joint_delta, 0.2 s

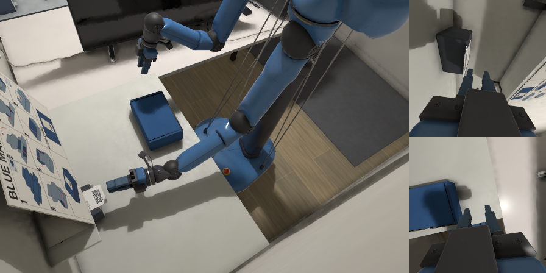R joints -11 11 114 1 -109 -3, 519 -128 954, 27 6 -96, 24 -97 1, 34. L joints 20 12 64 134 -19 -46, 691 381 911, 99 11 0, 0 0 100, 24. Torso joints 702. Base. Camera 554 779 1877, -21 -48 -85, -97 22 11

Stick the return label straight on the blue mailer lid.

L497557359639437351500 B500500500
